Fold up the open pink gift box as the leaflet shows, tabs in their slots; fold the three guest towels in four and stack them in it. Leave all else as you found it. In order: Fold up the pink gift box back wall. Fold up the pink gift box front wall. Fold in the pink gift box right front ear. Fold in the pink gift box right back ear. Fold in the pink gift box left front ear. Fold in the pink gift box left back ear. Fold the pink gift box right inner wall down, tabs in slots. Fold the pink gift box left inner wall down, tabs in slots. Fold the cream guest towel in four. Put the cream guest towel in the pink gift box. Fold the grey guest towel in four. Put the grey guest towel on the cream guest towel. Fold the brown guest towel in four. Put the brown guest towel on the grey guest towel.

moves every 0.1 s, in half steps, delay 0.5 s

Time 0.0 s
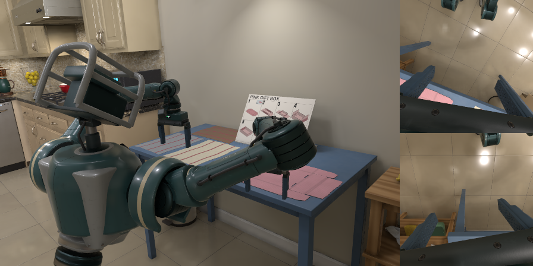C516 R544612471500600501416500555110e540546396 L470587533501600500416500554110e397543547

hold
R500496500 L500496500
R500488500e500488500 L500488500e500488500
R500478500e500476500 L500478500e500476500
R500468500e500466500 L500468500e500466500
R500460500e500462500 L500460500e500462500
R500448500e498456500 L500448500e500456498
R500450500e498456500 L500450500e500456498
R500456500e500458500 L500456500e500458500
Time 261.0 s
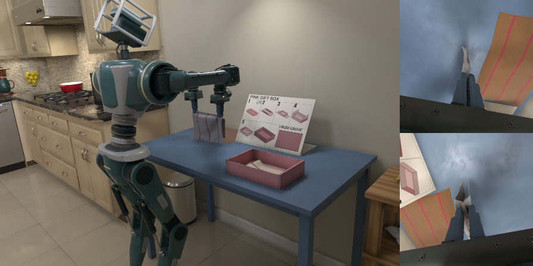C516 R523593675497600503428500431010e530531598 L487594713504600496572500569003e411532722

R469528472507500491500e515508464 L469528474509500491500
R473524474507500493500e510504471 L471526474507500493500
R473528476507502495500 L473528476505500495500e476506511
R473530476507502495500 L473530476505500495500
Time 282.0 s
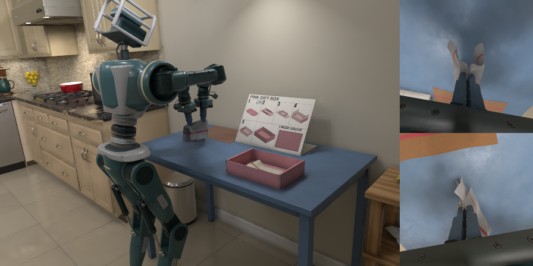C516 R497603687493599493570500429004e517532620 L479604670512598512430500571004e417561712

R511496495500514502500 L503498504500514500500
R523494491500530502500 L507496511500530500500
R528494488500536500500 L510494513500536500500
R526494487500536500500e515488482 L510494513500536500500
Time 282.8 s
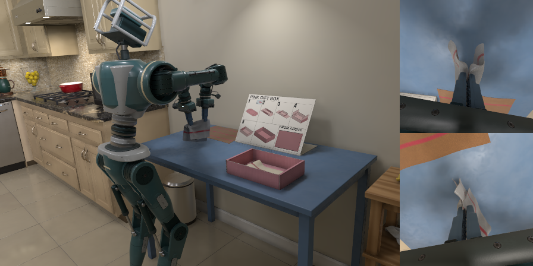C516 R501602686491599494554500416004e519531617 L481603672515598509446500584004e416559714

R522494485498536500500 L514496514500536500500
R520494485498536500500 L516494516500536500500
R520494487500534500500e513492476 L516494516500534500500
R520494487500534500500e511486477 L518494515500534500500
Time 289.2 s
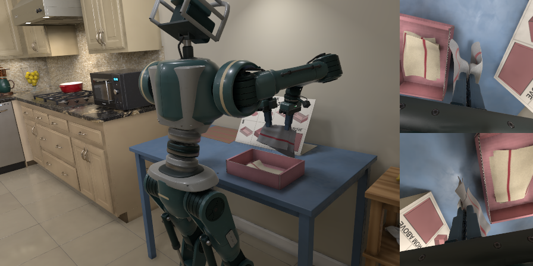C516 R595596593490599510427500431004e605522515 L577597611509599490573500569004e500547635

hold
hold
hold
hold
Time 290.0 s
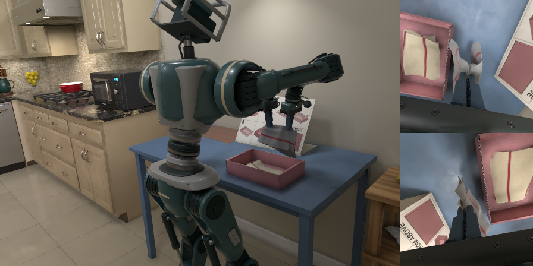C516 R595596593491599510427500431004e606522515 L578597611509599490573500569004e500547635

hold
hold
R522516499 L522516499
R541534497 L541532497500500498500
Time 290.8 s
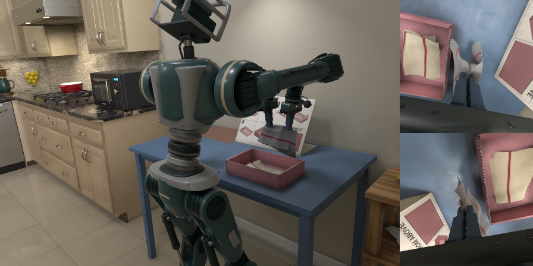C516 R596597593491599510427500431004e606523515 L579598611509599489573500568004e502547633

R462520465509502491500e506486471 L460520466507498493500
R462518465509502491500e506490473 L462520465507500493500e474514515
R464518467507502493500 L464520467507500495500e478508511
R468516469505500495500 L467514471505498495500
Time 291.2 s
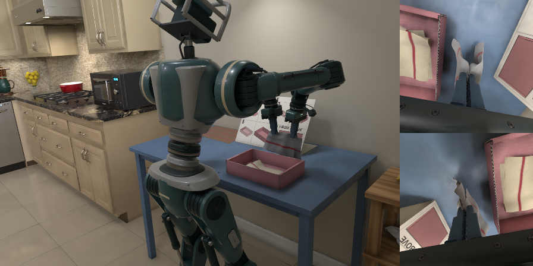C516 R599607591494599513427504432004e607528513 L582607609513599493572495569004e502552632

R468516469504500497500 L467516471505498495500
R469512472505502495500 L469514472505500495500
R467514471505502495500 L467516471505500495500
R469514472505500495500 L467514473505498495500
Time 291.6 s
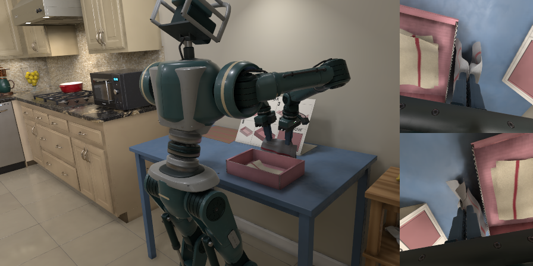C516 R590612583501598520426514434004e608526507 L573612601519598499571486569004e496555635

R471516472505500495500 L469516474507498495500
R471516472505502495500e501508494 L471516472507500495500
R471516474505502495500 L471516474505500495500
R471516474505500495500 L471516476505498495500
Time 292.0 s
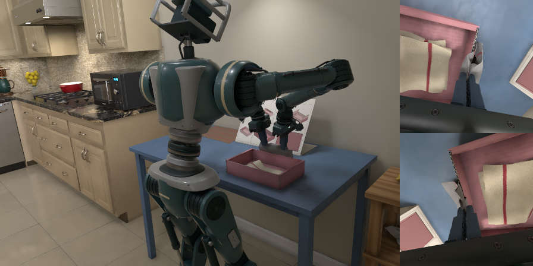C516 R583615576505597524427519435004e609527503 L566615595524597503570481569004e493558636

R471516474505500495500 L471516474505498495500
R471516474505502495500 L473518474507500495500
R471520472505502495500 L473520474504500497500
R473524472505500495500 L471522474504498497500
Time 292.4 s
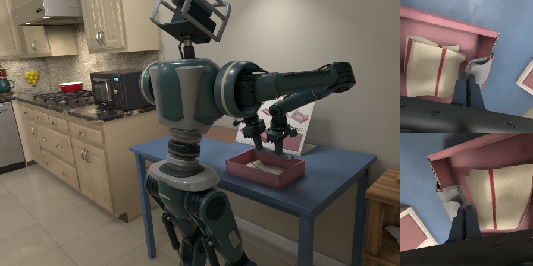C516 R577618571509596527427525436004e609529501 L560619589528596507568475569004e491561636

R473522474505500495500 L471522474505498495500
R473522476505502495500 L471524474505500495500
R475522478 L477522479
R480520483e497518506 L482520483
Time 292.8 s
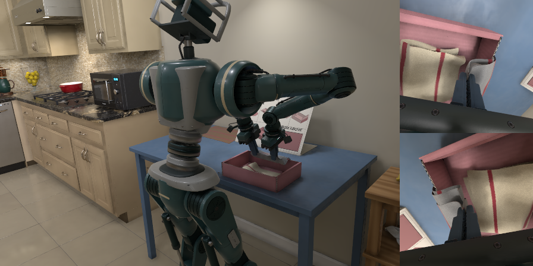C516 R571622565513594531428530438004e610534500 L554623583531594511566470568004e489565635

R484520486 L484520486
R486518486e497524496 L486518486
R491512491e497524490 L491512491
Re499510494
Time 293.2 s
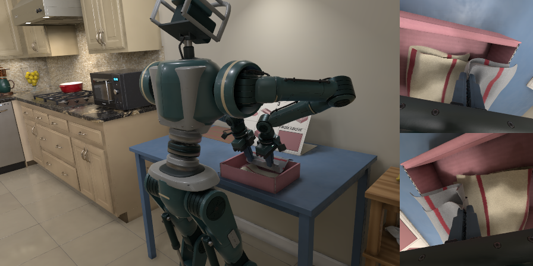C516 R566626560516593533428534439004e609541500 L549627579534593514565466568003e488570633

R500500500
hold
hold
R493492491 L493494493500500502500
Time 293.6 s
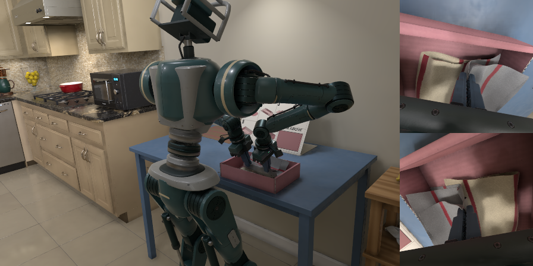C516 R563630557516593533428534439004e608546499 L546630576534593514565466568004e488572631

R488486484498498502500 L488486486
R487484480496498503500 L487482480497500504500
R487486480 L486486482497500504500e510496497
R488494484498500502500 L486496482
R488504484 L486504484
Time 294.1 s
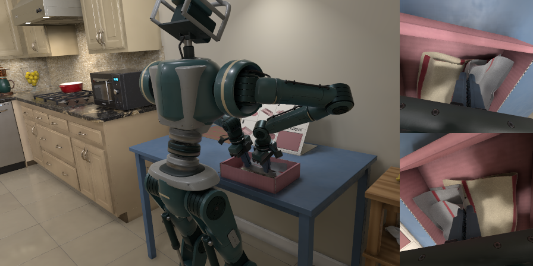C516 R563630557516593533428534439004e609546499 L546630576534593513565467568004e488572631

R488510484 L488508484
R488510486 L488510484
R486510486 L488510486
R488508486 L488510486
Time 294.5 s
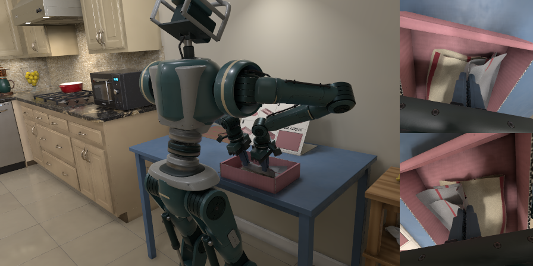C516 R560627553514594531428531438004e609545497 L543627572532594512566469568004e490572630

R493506491e498516488 L491506491
Re497512490
R500500500
hold
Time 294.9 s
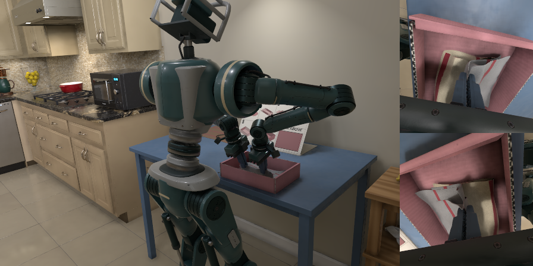C516 R558629550514594530428531438004e608548497 L540629568532594512566469568004e490574628

hold
hold
R497502496 L496502497
R493502493500500500510 L493502493500500500510
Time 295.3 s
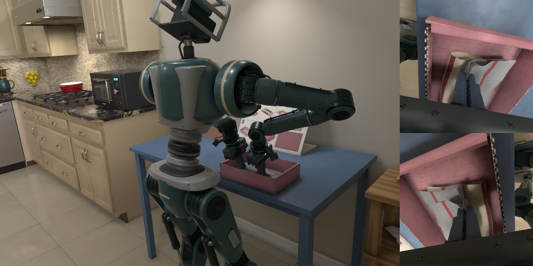C516 R556630548514594530428531438004e608550495 L539630567532594512566469568004e490575628

R491500493500500500505 L493500491500500500505
R493500495502500500507 L495500493500500500506
R495500495 L494500497
R497500496500500500511 L494500497500500500509
R497498496 L494500497
R497498496 L495498495
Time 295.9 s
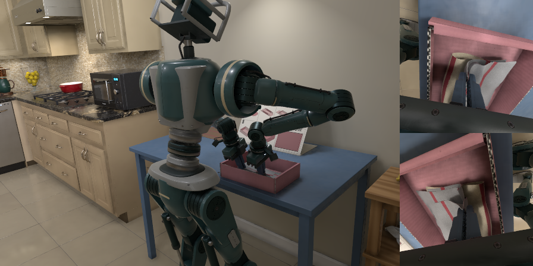C516 R555630547514594530428530438007e608551495 L538630566532594512566469568008e490576627

R497492494496500503500 L495490495496502503500
R495484493493500507500 L493484495493502507500
R495480493493498509500 L492480497493502509500
R497480494493498509500 L492480497493502509500
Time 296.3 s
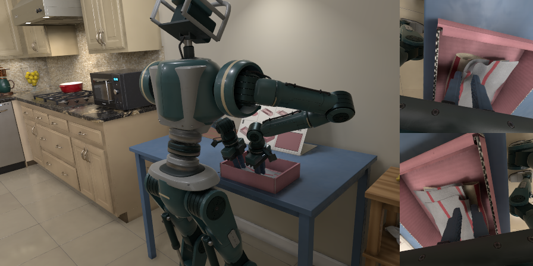C516 R554630546514594531428531438022e608551495 L537630565532594512566469568022e490576627

R499476492493498509500 L494476499493502509500
R501472494491498509500e507464495 L494472501493502509500
R501468494491498509500e507460493 L494468503491500509500
R504468497493498507509e506462489 L495468507491500509509
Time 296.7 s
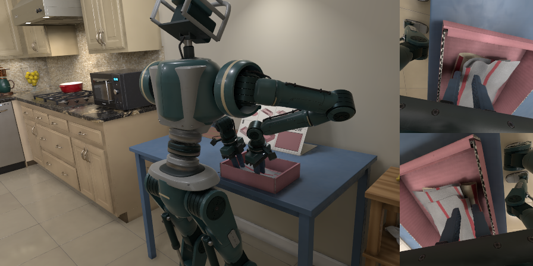C516 R553627545510595528427526437022e608548494 L535628564529595508568474569022e490575628

R522462505493500507500 L503462523493502507500
R539456513493500507517 L513454540495502507518
R546450520493498507500 L517450551495502507500
R546450520493498507510 L517452551493502507511
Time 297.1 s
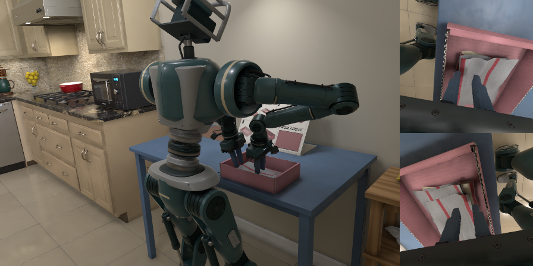C516 R553622544503597522427517434022e610541492 L534623564522597502570482569022e489573630

R546450520493500507500 L517450551493500507500
R542454518495500505500 L516454547495500505500
R527470512497500504500 L510470530497500504500
hold
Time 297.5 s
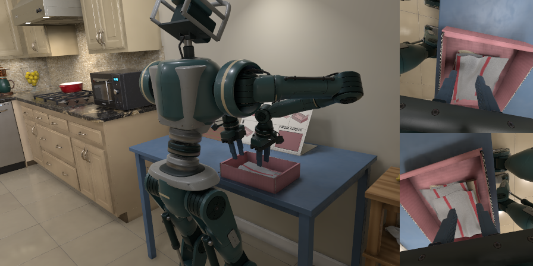C516 R559613545498598517426510433040e610531486 L535613570517599497572490569040e487566636

hold
hold
hold
hold
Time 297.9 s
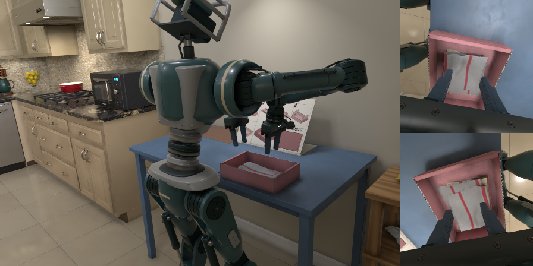C516 R568603549493599513427504432050e609524482 L539603580512599493572496569051e483560640

B500502500
B500505500
B500509500
L500500502 B500513500
B500516500
B500519500
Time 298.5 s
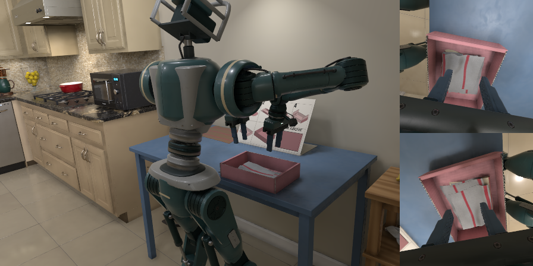C516 R568602549493599513427504432050e609524482 L539603581512599492572497569051e483560641

B500522500
B500525500
B501528499
B501530499
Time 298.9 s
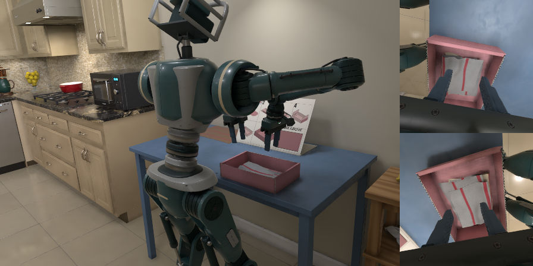C516 R564603553493599513427504432050e606524486 L535603584512599492572497569051e480560644

B500533500
B500535500
B500536500
B500537500
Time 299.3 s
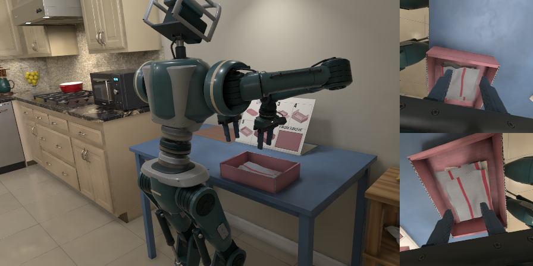C516 R558603560493599513427504432050e599524493 L529603591512599493572497569051e473559652

B500538500
B501539499
B501539499
B500539500
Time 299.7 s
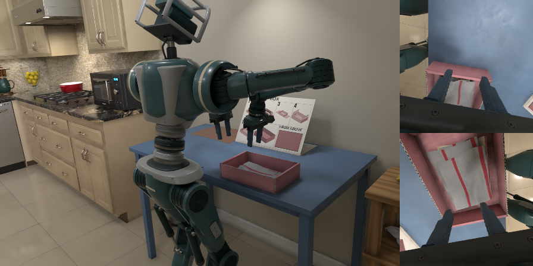C516 R548602570493599513426504432050e589524504 L519603602512599492572496569051e463559663

B500539500
B500538500
B500537499
B500536500
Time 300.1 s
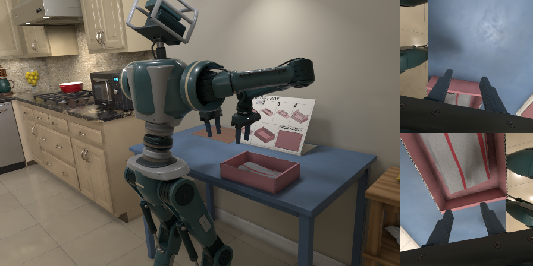C516 R536602584493599513426504432050e577524516 L507603615512599492573497569051e452559675

B501534500
B501532500
B500529499
B500527499
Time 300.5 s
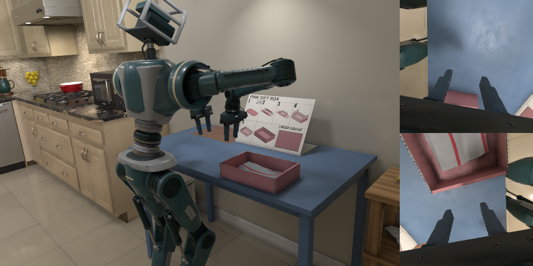C516 R526602595493599513426504432050e566524528 L497603626512599492573497569051e441559687

B500524500
B500521500
B500518500
B500515500
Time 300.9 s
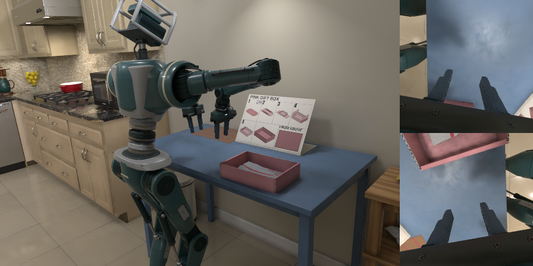C516 R515603606493599513426504433050e556524538 L486603638512599492573497569051e431560698

B500512500
B500508500
hold
hold
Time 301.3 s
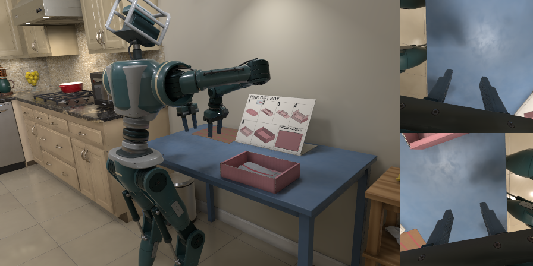C516 R509602612493599513426504433050e550524545 L480603644512599492573497569051e425560704

hold
R508500503500492500500 L509504521500486500500
R515500508498486498500 L518508545500472500500
R519502509498484498500 L523510556498464500500
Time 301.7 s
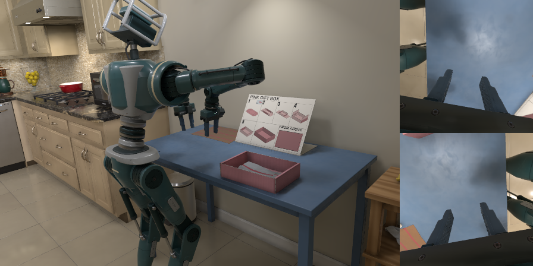C516 R506602616493599513426504433050e548524548 L477603647512599492573497569051e422560707

R521502509498482498500 L523510554498464500500
R519502507500482498500 L523510552500466500500
R519502509500482498500 L523510554500466500497
R519502509498482498500 L523510554500464498500
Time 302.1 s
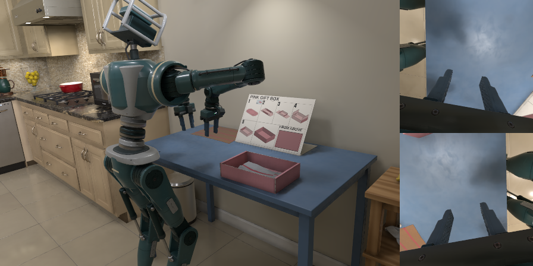C516 R508602616493599513429504430050e548524548 L479604650512599493568496573051e421560708

R519502509498482498500 L523510554500464498500
R519500507498482498500 L523510554500466500500
R519500507500484498497 L523510554500466500500
R521502509500484498500 L523510554500466500500
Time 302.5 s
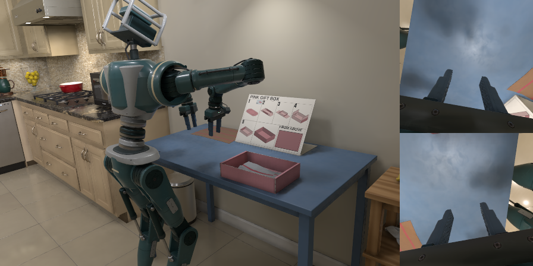C516 R512603618493599511440504420050e548524548 L484606663514599496544497590050e417560709

R519502509498482498500 L523508554498466500500
R519502509498482498500 L523508552498466498500
R519502509500482498500 L523510552500464498500
R519502507500484498500 L523510554500464500500
